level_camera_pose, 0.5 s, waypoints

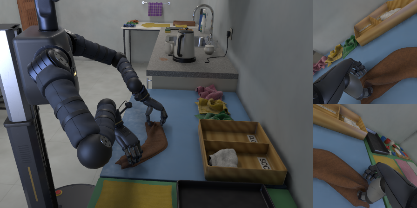R -88 637 837, 4 100 5, 77 0 -63, 44, tips 15 17 124, 21 76 125, 4 77 125, -12 77 121, -27 79 109. L 9 638 1108, 0 100 -7, -100 0 -4, 44, tips 15 -17 124, 21 -76 125, 4 -76 125, -13 -77 121, -28 -79 109. Base. Camera 670, 1 43 90, 100 -2 0
R478659459504600505577500437044t500500500i500500500m500500500r500500500l500500500 L502660527500600493400500496044t500500500i500500500m500500500r500500500l500500500 B500500500

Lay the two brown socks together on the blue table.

R480652458504600505577501437044 L503649527500600493400500496045r500501500
